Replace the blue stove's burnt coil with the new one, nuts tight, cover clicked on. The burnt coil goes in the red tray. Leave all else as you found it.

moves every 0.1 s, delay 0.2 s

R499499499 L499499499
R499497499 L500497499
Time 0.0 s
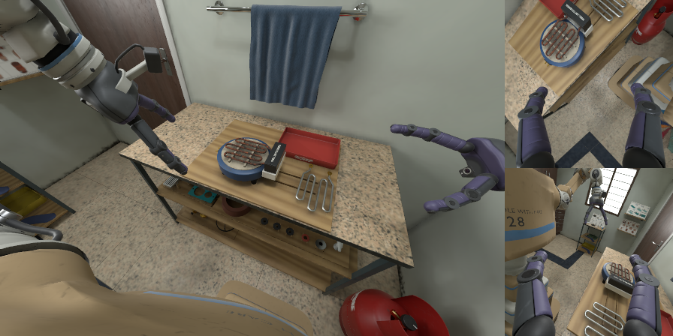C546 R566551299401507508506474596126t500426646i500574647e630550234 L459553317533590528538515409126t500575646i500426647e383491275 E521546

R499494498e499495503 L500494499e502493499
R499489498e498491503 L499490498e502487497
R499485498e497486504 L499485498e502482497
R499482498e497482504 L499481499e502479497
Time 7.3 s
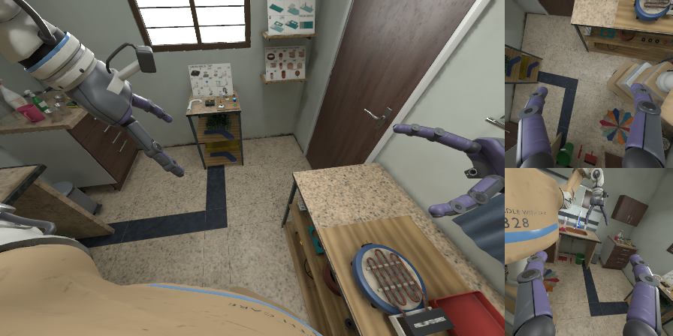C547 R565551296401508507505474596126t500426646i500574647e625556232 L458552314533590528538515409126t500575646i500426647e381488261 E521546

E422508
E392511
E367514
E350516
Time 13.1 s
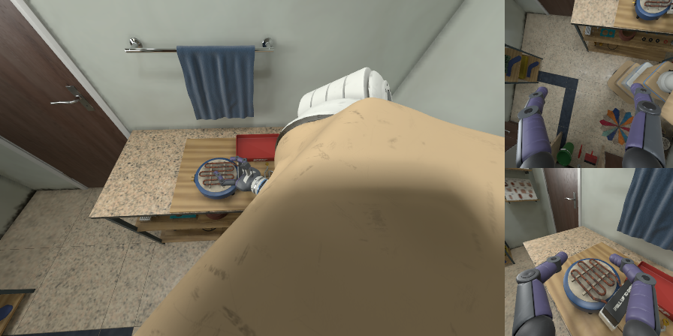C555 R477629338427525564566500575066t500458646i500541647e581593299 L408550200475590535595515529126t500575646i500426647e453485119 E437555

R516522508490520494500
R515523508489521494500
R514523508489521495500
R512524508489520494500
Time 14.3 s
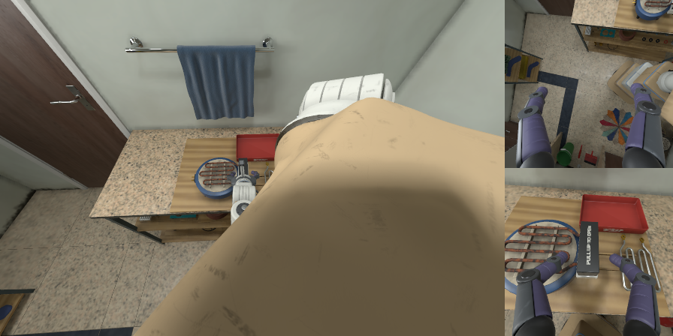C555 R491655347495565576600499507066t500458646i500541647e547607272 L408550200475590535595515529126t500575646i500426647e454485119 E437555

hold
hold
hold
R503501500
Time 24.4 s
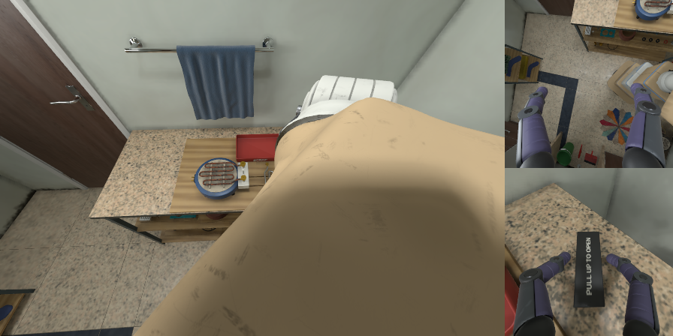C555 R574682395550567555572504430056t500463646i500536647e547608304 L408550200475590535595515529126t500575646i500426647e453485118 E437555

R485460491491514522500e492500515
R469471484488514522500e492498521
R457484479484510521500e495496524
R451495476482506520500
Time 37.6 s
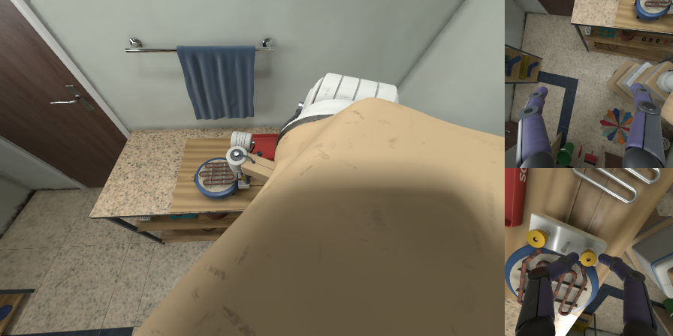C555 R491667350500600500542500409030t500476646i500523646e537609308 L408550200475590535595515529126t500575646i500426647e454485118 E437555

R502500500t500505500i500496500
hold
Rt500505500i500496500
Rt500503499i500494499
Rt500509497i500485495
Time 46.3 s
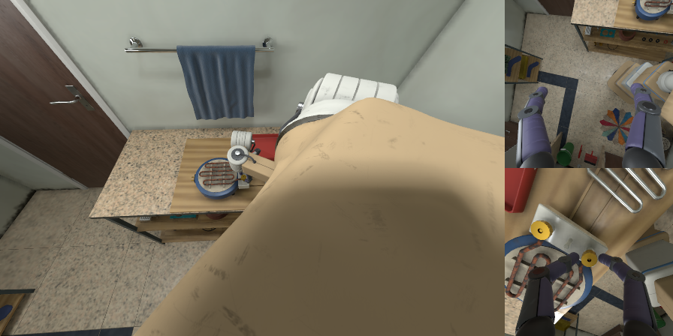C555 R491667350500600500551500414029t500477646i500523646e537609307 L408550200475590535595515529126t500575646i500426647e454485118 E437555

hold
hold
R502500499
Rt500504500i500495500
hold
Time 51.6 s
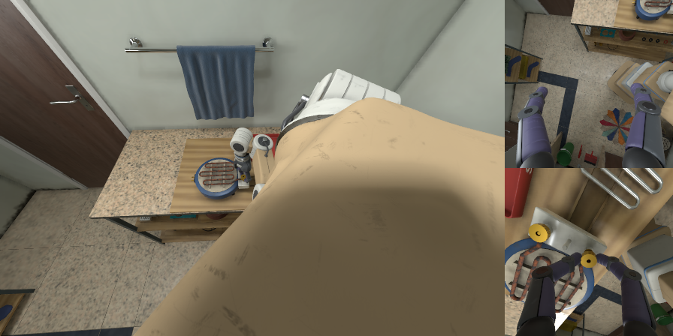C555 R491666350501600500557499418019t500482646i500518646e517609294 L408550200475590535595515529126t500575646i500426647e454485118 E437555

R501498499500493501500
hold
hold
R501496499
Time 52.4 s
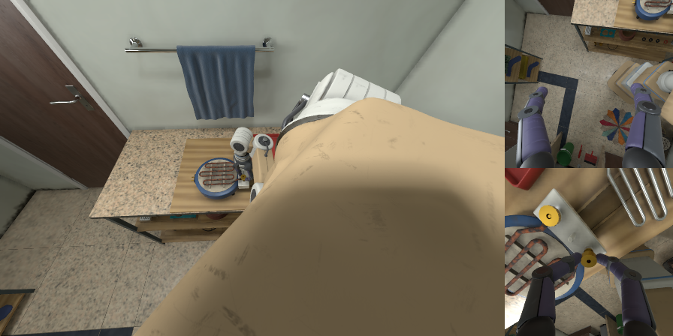C555 R491666350500600500578500438019t500482646i500518646e515608293 L408550200475590535595515529126t500575646i500426647e454485118 E437555

R501489500
R501492500
hold
R502498500500500500500
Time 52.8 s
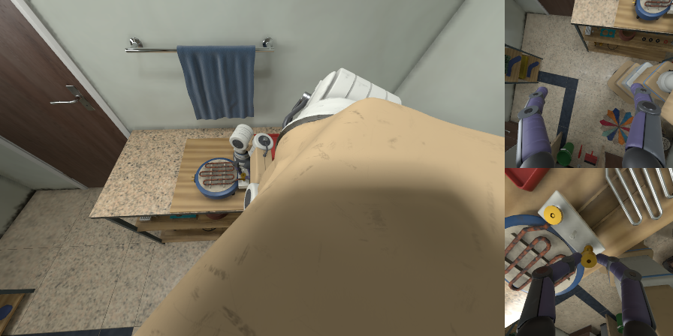C555 R491662350500600500578500438019t500482646i500518646e511607292 L409550200475590535595515529126t500575646i500426647e454485118 E437555

hold
R503499500500503500500
R507498500500516501500
R512497500500531501500
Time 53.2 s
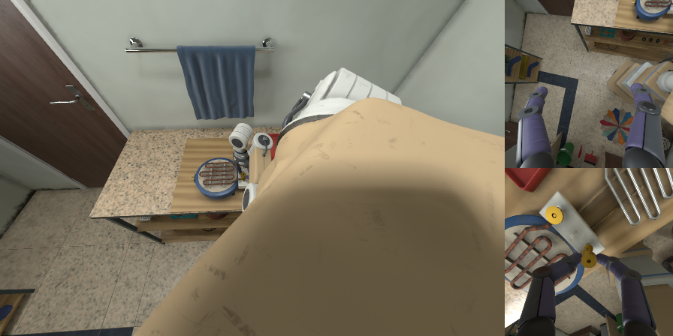C555 R491661350501600500578499437019t500482646i500518646e510607292 L409550200475590535595515529126t500575646i500426647e454485118 E437555

R513497500500543500500
R513498500500551500500
R512499500500554501500
R511499501501553501500
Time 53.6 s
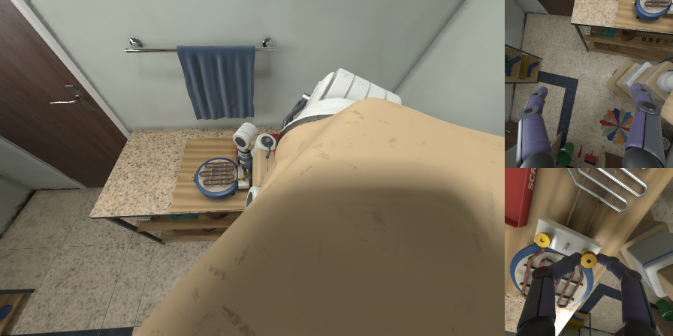C555 R496661350501600500536499407019t500482646i500518646e513608290 L409550200475590535595515529126t500575646i500426647e454485118 E437555

R511499501500554500500
R511499500500552500500
R510500500500554500500
R509500500500554501500
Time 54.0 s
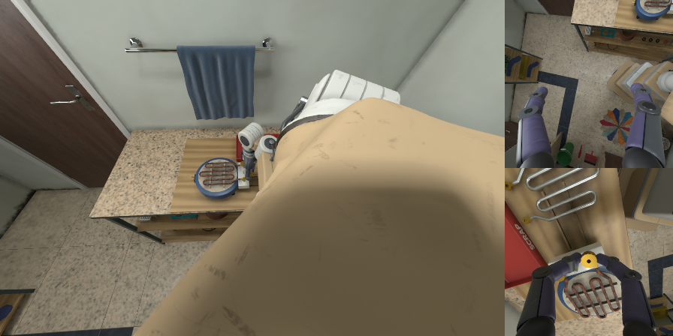C555 R500661351500600500457500409019t500482646i500518646e518609288 L408550200475590535595515529126t500575646i500426647e454485118 E437555

R510500500500554501500
R510500500500553501500
R509500500500553500500
R509500500500552500500
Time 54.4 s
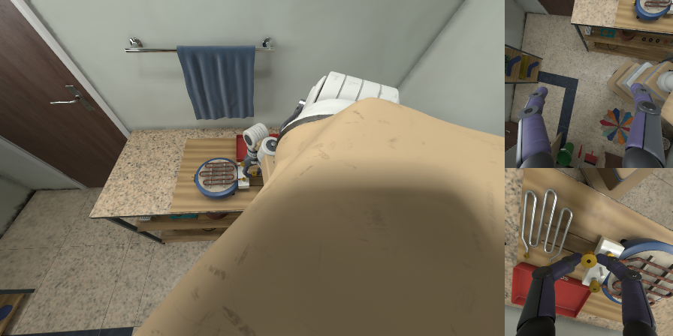C555 R504661351500600500405500470019t500482646i500518646e523610286 L408550200475590535595515529126t500575646i500426647e454485118 E437555

R509500500500552500500
R509500500500554501500
R509500500500554501500
R509500500501554500500
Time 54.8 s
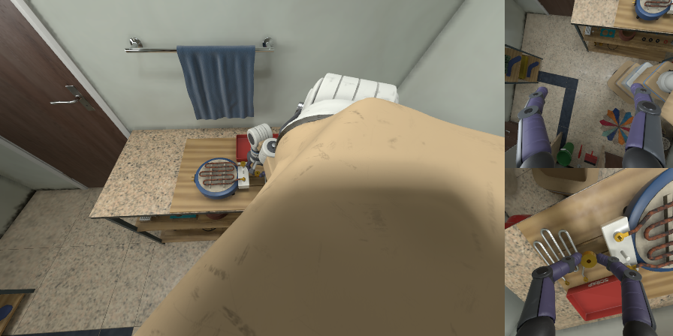C555 R507661351500600500412500547019t500482646i500518646e529610285 L408550200475590535595515529126t500575646i500426647e454485119 E437555

R509500500500553500500
R509501500500553501500e506501512
R509501500500553501500e506501513
R509500500500554500500e509501514
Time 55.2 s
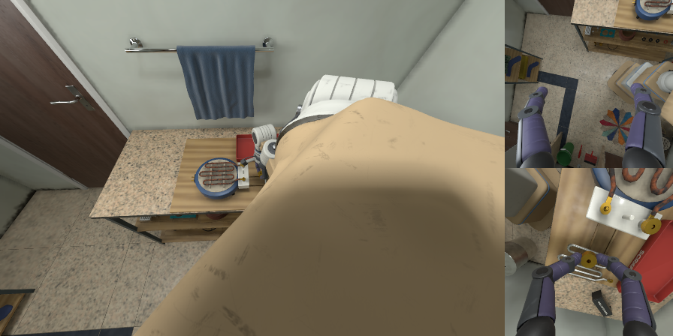C555 R510660351500600500474500596019t500482646i500518646e534611285 L408550200475590535595515529126t500575646i500426647e454485119 E437555

R509500500500554500500
R509501500500554500500
R510501500500554500500
R510500500501553500500
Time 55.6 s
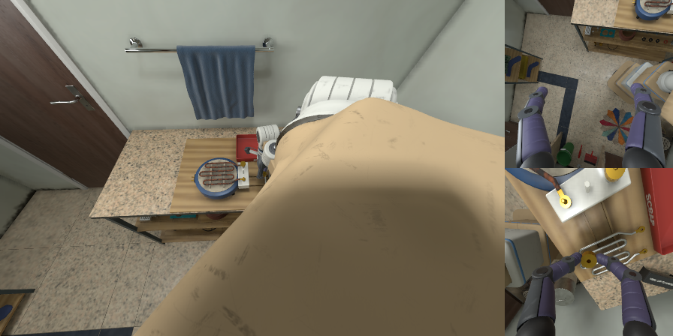C555 R514660351500600500553500585019t500482646i500518646e538611285 L408550200475590535595515529126t500575646i500426647e454485119 E437555

R509501500501554501500
R509501500500554501500
R510501500500555500500
R511501500500554500500
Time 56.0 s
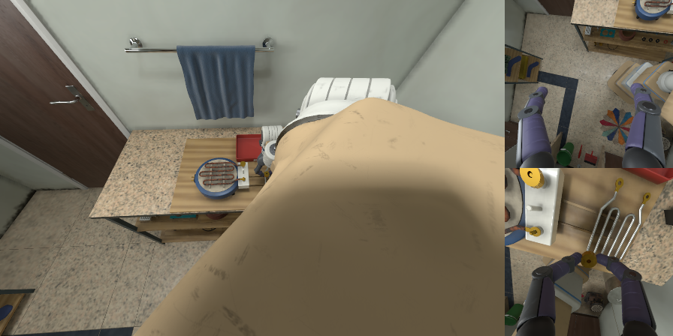C555 R517660351500600501598500521019t500482646i500518646e543610286 L408550200475590535595515529126t500575646i500426647e454485119 E437555

R511501500500554500500
R511501499500553500500
R513501500500554500500
R514501500500553501500
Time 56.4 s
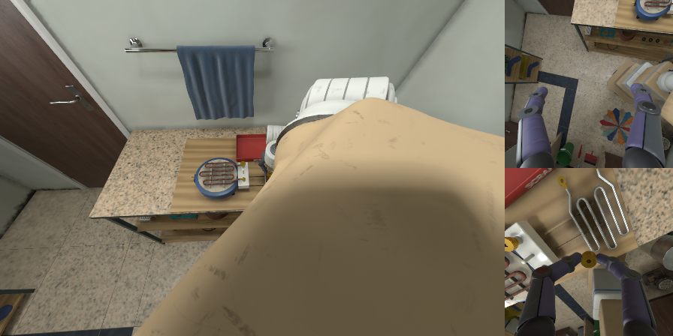C555 R521660351501600500582499443019t500482646i500518646e547610288 L408550200475590535595515529126t500575646i500426647e454485119 E437555

R517501500500546501500
R523501500500538500500
R536502500499520500500
R549502501499506500500
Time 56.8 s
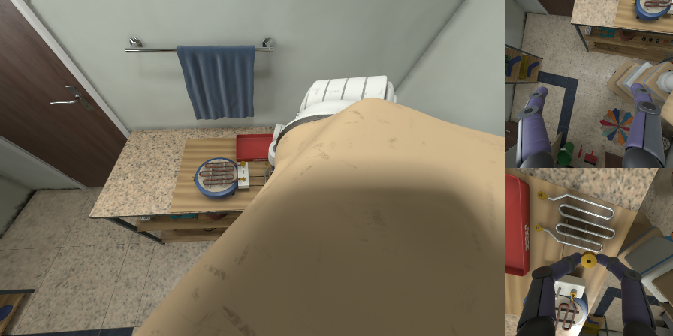C555 R528660351500600500522500402019t500482646i500518646e551609290 L408550200475590535595515529126t500575646i500426647e454485119 E437555

R557502501
R560504502
R550513503
R538520503
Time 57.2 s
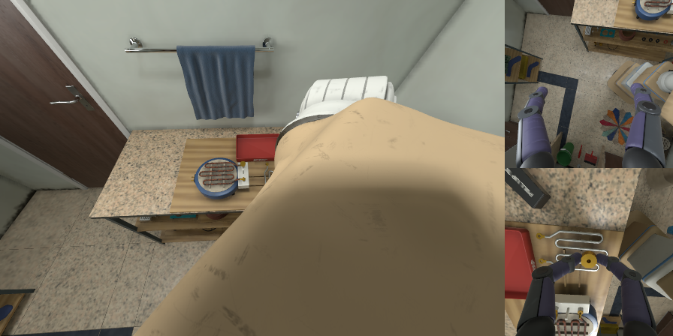C555 R549660351500600499510499400019t500482646i500518646e551609288 L408550200475590535595515529126t500575646i500426647e453485119 E437555

R524524502
R513524501
R506521500
R503518501
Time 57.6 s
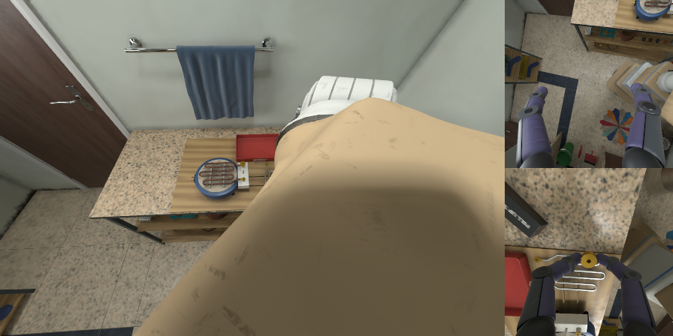C555 R562669352499600499510499400019t500482646i500518646e543610292 L408550200475590535595515529126t500575646i500426647e453485119 E437555

R502518501
R502516500
R502510500
hold
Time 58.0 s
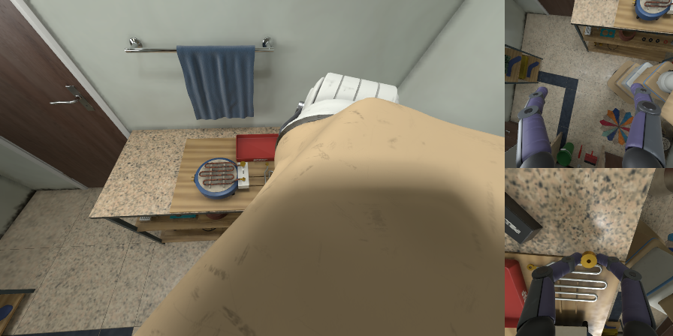C555 R563676352500600499510499401019t500482646i500518646e536611296 L408550200475590535595515529126t500575646i500426647e453485119 E437555

hold
hold
R501508500
R501515500
R502518500
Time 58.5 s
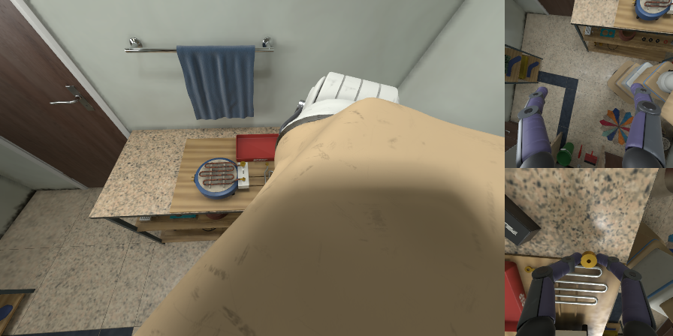C555 R563678352501600499511499401019t500482646i500518646e534611297 L408550200475590535595515529126t500575646i500426647e453485119 E437555

R502517500
R501517500
R501517499
R501517499
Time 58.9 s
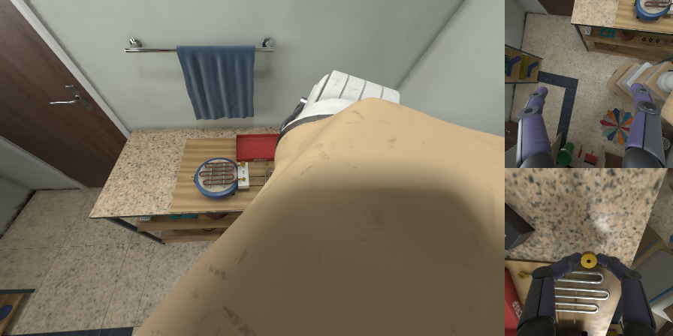C555 R563684352500600499511499401019t500482646i500518646e530610300 L408550200475590535595515529126t500575646i500426647e453485118 E437555

R501517500
R501516500
R501514499
R501509499
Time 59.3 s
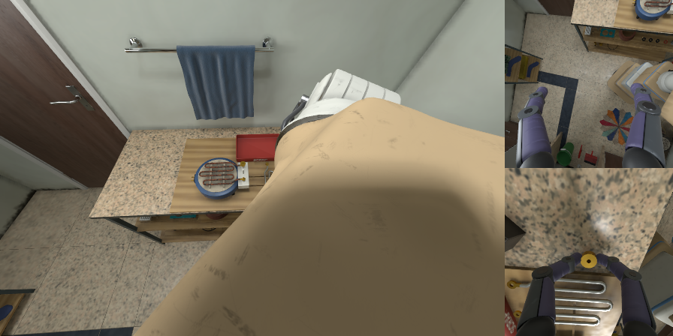C555 R563691352500600499511499401019t500482646i500518646e527609304 L408550200475590535595515529126t500575646i500426647e453485118 E437555

R501503499
hold
Rt500512495i500484494
Rt500509496i500487495
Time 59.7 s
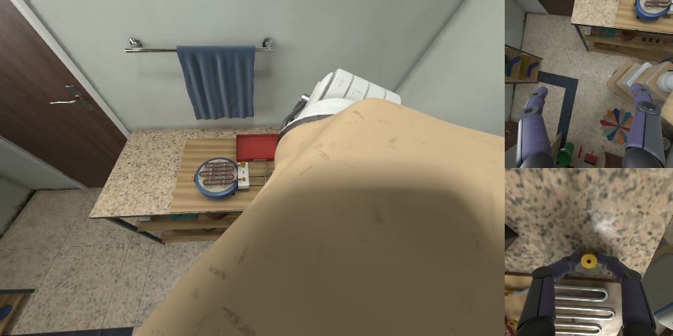C555 R563694352501600500511500401019t500482645i500518646e527609306 L408550200475590535595515529126t500575646i500426647e454485119 E437555

Rt500503499i500496499
Rt500499500i500501500
R502502499t500497500i500503500
Rt500495500i500505500
Rt500494500i500507500
R501502500t500493501i500507501
Rt500494501i500506501
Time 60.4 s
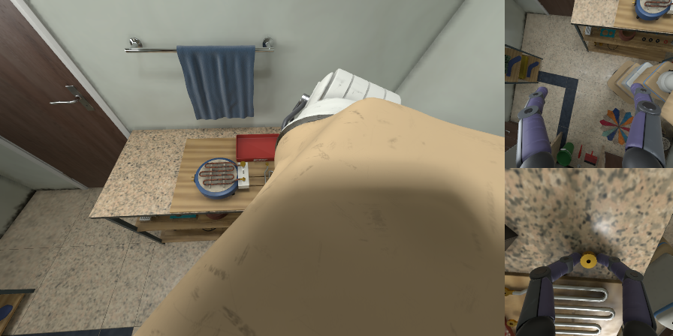C555 R563694352501600500511499401024t500479645i500520646e527609306 L408550200475590535595515529126t500575646i500426647e454485119 E437555

Rt500495501i500505501
hold
R500501500i500502500
R497492500t500505499i500492498
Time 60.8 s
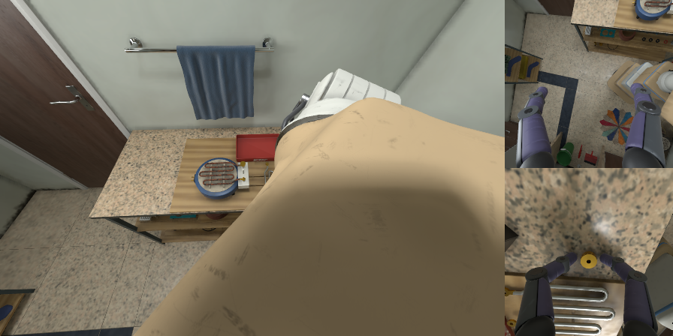C555 R563694352501600500511500401036t500473646i500525646e527609306 L408550200475590535595515529126t500575646i500426647e454485119 E437555

R492482502t500513497i500482495e497502488
R476476506t500517495i500477492
R460474510t500497501i500506502
R450476512
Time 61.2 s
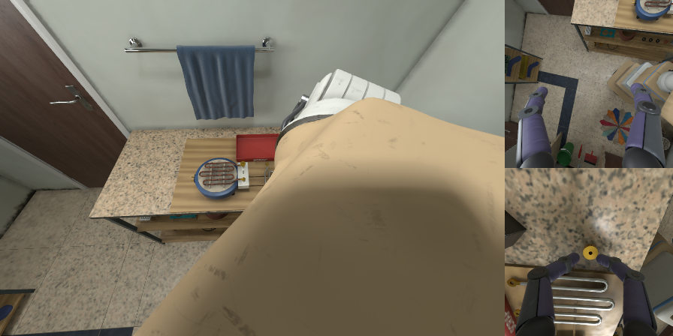C555 R560689353501600500511499401018t500481644i500515644e527610303 L408550200475590535595515529126t500575646i500426647e453485118 E437555

R447479512
R447480512500499501500
R447480512500497502500e516498517
R448480512499494502500e513496524
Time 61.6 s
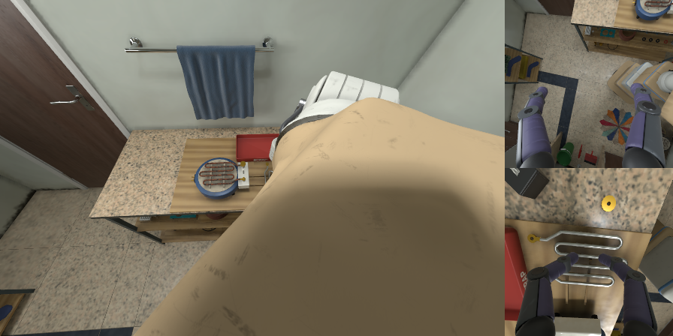C555 R539678358501600500511500401032t500475646i500524646e529610298 L408550200475590535595515529126t500575646i500426647e454485119 E437555

R448479511499492501500
R449478511500491501500
R448478512500491501500
R450479512500493501500
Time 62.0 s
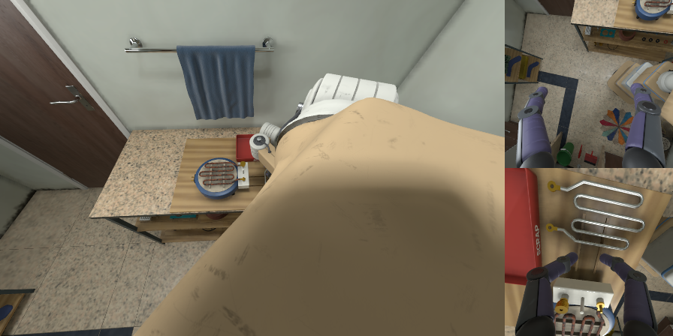C555 R515669364501600500521500402034t500475646i500525647e538610305 L408550200475590535595515529126t500575646i500426647e454485118 E437555

R454481511500494502500
R465490508500495502500
R480500504500498501500
R492502501
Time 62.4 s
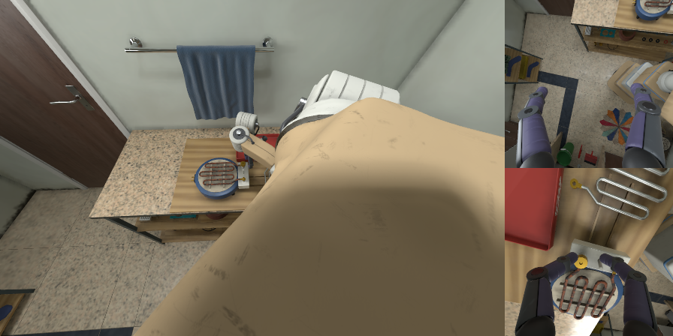C555 R494661369501600500531500405034t500475646i500525647e533606317 L408550200475590535595515529126t500575646i500426647e454485118 E437555

hold
hold
hold
hold
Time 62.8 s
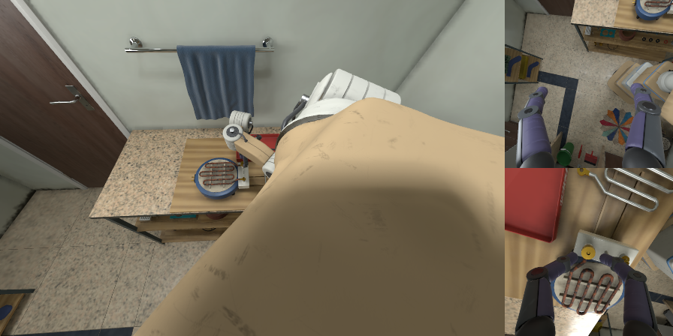C555 R490662370500600500532499405034t500475646i500525647e527605319 L409550200475590535595515529126t500575646i500426647e454485118 E437555

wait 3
R502499499
hold
hold
R503504500i500499500
R503509500t500504499i500493498
R502511499t500501500i500499500
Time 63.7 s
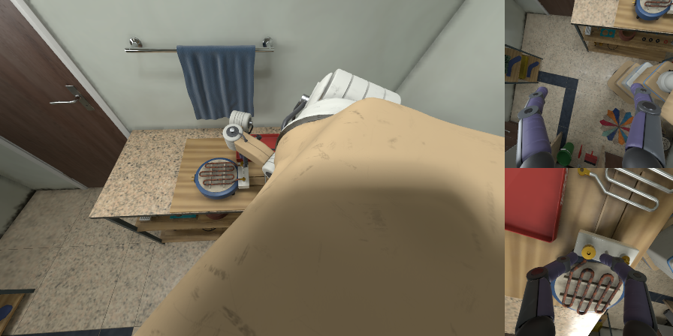C555 R490662370500600500532500405034t500475646i500525647e527605318 L409550200475590535595515529126t500575646i500426647e454485118 E437555

R502510498t500506499i500492498
Rt500499501i500502501
R503501498
Ri500504501
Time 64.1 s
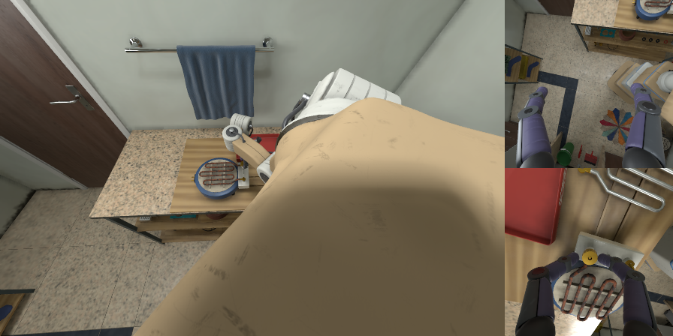C555 R490666370500600499532499405027t500477645i500521646e522606316 L409550200475590535595515529126t500575646i500426647e454485118 E437555

Rt500499500
Rt500506500i500495500
Rt500506500i500495500
Rt500505500i500495500
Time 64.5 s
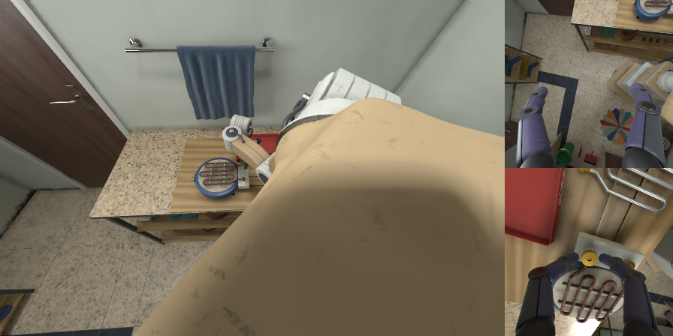C555 R490667370500600500532500405031t500476646i500523647e522606315 L409550200475590535595515529126t500575646i500426647e454485118 E437555

Ri500499500
Rt500513495i500481493
Rt500525488i500464481
Rt500533480i500454469
Rt500532481
Rt500532481i500455469
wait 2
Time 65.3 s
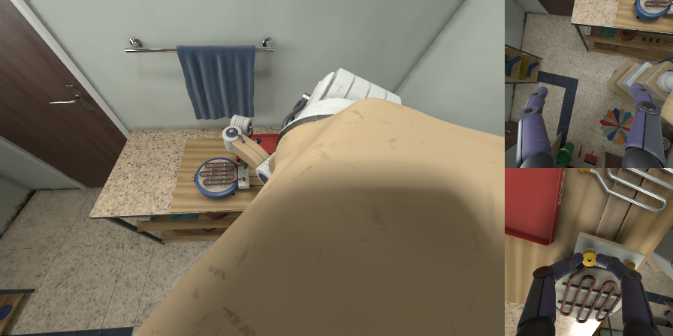C555 R490667370500600500532500405017t500484645i500518646e522606315 L409550200475590535595515529126t500575646i500426647e454485118 E437555

hold
R502498498500496500500
R502498498500477500500
R502499499500456500500
R501499498500446500500
R502499498500444501500
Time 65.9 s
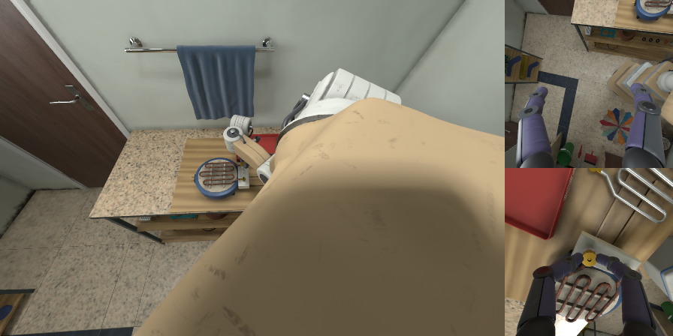C556 R490667370501600499553499415017t500484645i500518646e523606315 L409550199475590535595515529126t500575646i500426647e454485118 E437555

R502499498500445501500
R502499498500443501500
R502499498500444501500
R503499499500445501500
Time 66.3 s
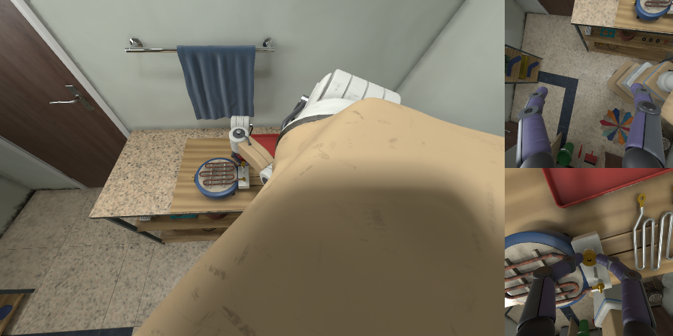C555 R490667370501600500599499483017t500484645i500517646e525607311 L409550199475590535595515529126t500575646i500426647e454485118 E437555

R503499499500445501500
R503499499500444501500
R503499499500444501500
R503499500500444501500
